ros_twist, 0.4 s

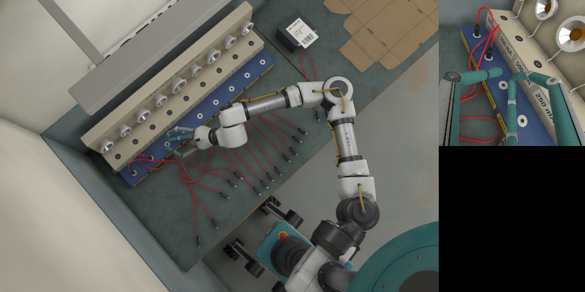R 714 -21 98, 67 51 -55, 56 -83 -8, 14, tips 0 -27 199, 6 3 200, -6 3 200. Base. Camera 381 68 1525, 12 -13 -98, -76 -64 0

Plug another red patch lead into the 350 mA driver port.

twist: {linear: {x: -0.022, y: -0.016, z: -0.006}, angular: {x: 0.45, y: 0.44, z: -0.49}}
gripper: {position: 0.014}
thumb: {thumb_x: 0.000, thumb_y: 0.000, thumb_z: 0.000}
index: {index_x: 0.000, index_y: 0.000, index_z: 0.000}
middle: {middle_x: 0.000, middle_y: 0.000, middle_z: 0.000}
cmd_vel: {linear: {x: 0.000, y: 0.000}, angular: {z: 0.000}}
